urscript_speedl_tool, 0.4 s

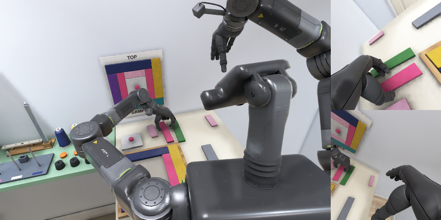R 162 227 619, 1 100 0, -3 0 100, 96, tips 15 -12 123, 21 106 124, 4 106 125, -13 107 122, -28 104 102. L -42 606 767, 0 100 0, -95 0 -30, 44, tips 15 -17 124, 24 -76 126, 6 -76 126, -10 -40 66, -21 -39 59. Base. Camera 640, -4 55 84, 100 7 0

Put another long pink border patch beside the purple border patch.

speedl(in_tool([0.000, 0.000, 0.000, 0.00, 0.00, 0.00]), a=5) # right
rq_move(0) # right
set_thumb([0.000, 0.000, 0.000]) # right
set_index([0.000, 0.000, 0.000]) # right
set_middle([0.000, 0.000, 0.000]) # right
set_ring([0.000, 0.000, 0.000]) # right
set_little([0.000, 0.000, 0.000]) # right
speedl(in_tool([-0.001, 0.000, 0.041, 0.00, 0.00, 0.00]), a=5) # left
rq_move(136) # left
set_thumb([0.000, 0.000, 0.000]) # left
set_index([0.000, 0.000, 0.000]) # left
set_middle([0.000, 0.000, 0.000]) # left
set_ring([0.000, 0.000, 0.000]) # left
set_little([0.000, 0.000, 0.000]) # left
set_base([0.000, 0.000, 0.000])
